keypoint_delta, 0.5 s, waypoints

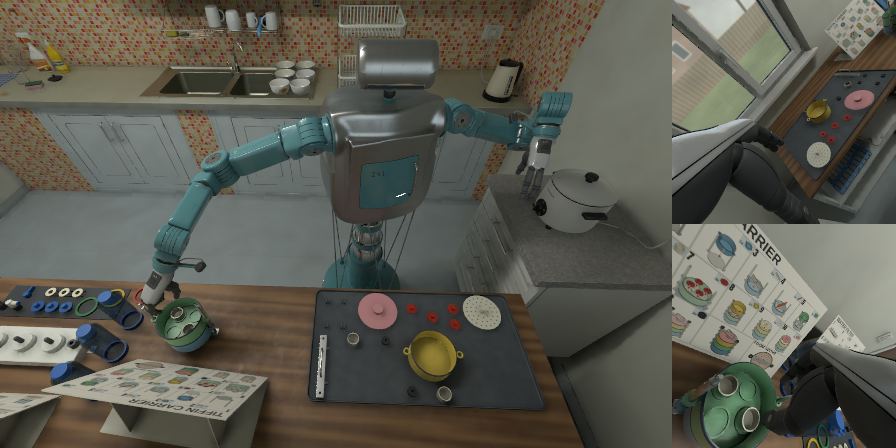R -492 799 414, -11 99 9, -56 2 -83, 26, tips 15 18 124, 15 75 125, 7 44 74. L 554 589 695, 0 100 0, 24 0 97, 96, tips 15 12 123, 21 -106 124, 4 -106 125. Base. Camera 991, 0 74 67, 100 0 0

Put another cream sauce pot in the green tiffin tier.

R644535391471502476524499469t500500500i500500500m500500500 L500500500 B500500500
